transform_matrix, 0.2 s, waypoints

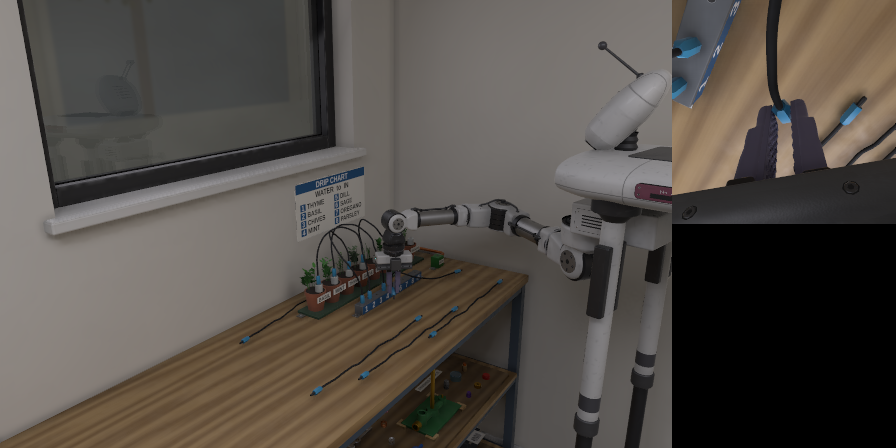R 746 213 948, -1 2 -100, -55 -83 -1, 13. Base. Camera -434 1386 1660, 75 -60 -28, -63 -77 -3
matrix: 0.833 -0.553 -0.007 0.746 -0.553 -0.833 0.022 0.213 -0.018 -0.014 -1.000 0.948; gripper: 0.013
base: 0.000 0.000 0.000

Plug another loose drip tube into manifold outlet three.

matrix: 0.908 -0.389 0.158 0.749 -0.386 -0.921 -0.052 0.208 0.166 -0.014 -0.986 0.954; gripper: 0.000
